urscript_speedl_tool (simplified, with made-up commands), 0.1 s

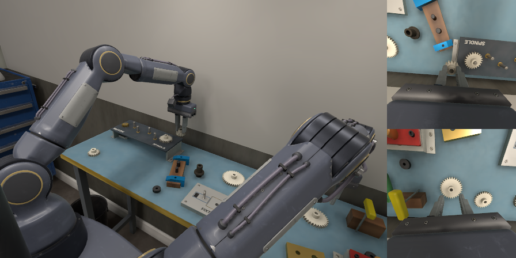R 444 467 501, -1 100 0, -93 -1 37, 37. L -22 422 815, 0 100 0, -87 0 50, 21. Base. Camera 561, 3 46 89, 100 -7 0

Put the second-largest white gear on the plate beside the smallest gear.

right: speedl(in_tool([0.001, -0.004, 0.048, -0.01, 0.00, -0.72]), a=5)
right: rq_move(169)
left: speedl(in_tool([0.019, 0.248, -0.005, 0.00, -0.01, -0.12]), a=5)
left: rq_move(221)
set_base([0.000, 0.000, 0.00])
